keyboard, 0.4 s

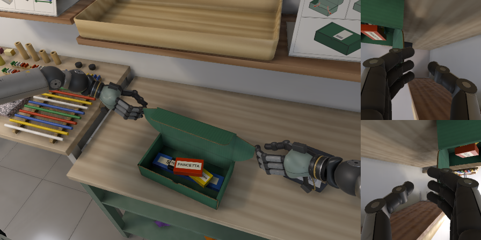R 218 605 401, -57 50 66, -75 0 -66, 22, tips 0 -21 145, 23 19 147, 0 19 146, -23 16 146. L -175 604 605, 86 50 -9, 11 -1 99, 22, tips 0 21 145, 23 -19 147, 0 -19 147, -23 -17 146. Base. Camera 763, -4 75 66, 100 6 0

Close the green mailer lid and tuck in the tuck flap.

R> a36 f1 s30 e7 x1 ring 0 2 0 L> a4 f2 s46 q7 ring 0 -2 0
